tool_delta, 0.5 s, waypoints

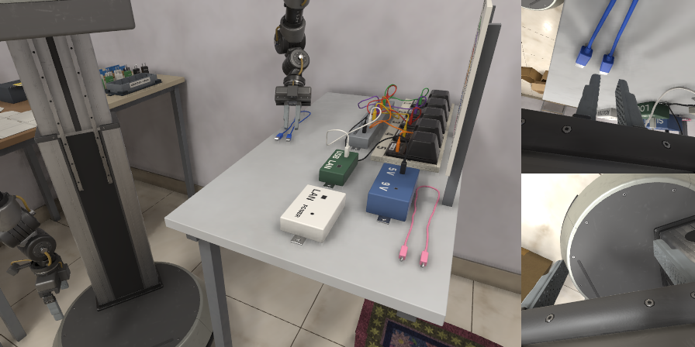R -611 786 705, 0 100 -1, -34 0 94, 110. L 79 396 1017, -12 76 -63, 99 1 -17, 21. Base. Camera 1239, -2 48 87, 100 4 0

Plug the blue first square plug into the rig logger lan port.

R500500500 L515494522501500503503 B500500500
